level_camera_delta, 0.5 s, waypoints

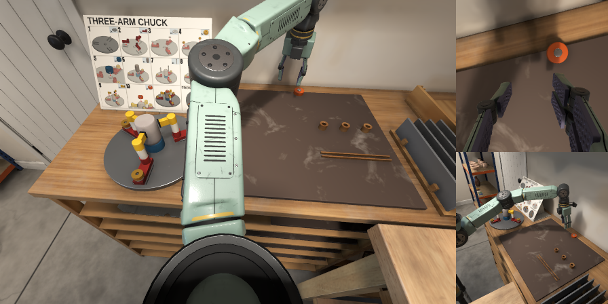R 221 373 650, 6 98 17, 95 -1 -32, 54. Camera 1338, 0 78 63, 100 0 0

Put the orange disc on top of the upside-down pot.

R561532536504490499500
